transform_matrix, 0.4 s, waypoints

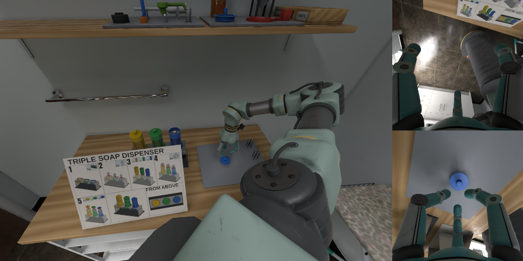R 293 -560 102, 0 1 -100, -73 68 0, 32, tips 0 -24 146, 21 12 146, -21 12 147. L 430 141 483, 0 0 -100, 0 -100 0, 142, tips 0 82 147, 71 -41 147, -71 -41 147. Base. Head -50 41. Camera 79 -67 694, 48 -57 -66, -76 -65 0
right matrix: -0.678 -0.735 0.004 0.293 -0.735 0.678 0.006 -0.560 -0.007 0.001 -1.000 0.102; gripper: 0.032; thumb: 0.000 -0.024 0.146; index: 0.021 0.012 0.146; middle: -0.021 0.012 0.147
left matrix: 1.000 0.001 -0.002 0.430 0.001 -1.000 0.001 0.141 -0.002 -0.001 -1.000 0.483; gripper: 0.142; thumb: 0.000 0.082 0.147; index: 0.071 -0.041 0.147; middle: -0.071 -0.041 0.147
base: 0.000 0.000 0.000
head: -0.867 0.721

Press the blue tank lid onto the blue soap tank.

right matrix: -0.679 -0.734 0.006 0.290 -0.734 0.679 0.002 -0.563 -0.006 -0.003 -1.000 0.069; index: 0.020 0.012 0.146; middle: -0.020 0.012 0.147
left matrix: 1.000 0.001 -0.001 0.430 0.001 -1.000 0.000 0.141 -0.001 0.000 -1.000 0.483
head: -0.865 0.721
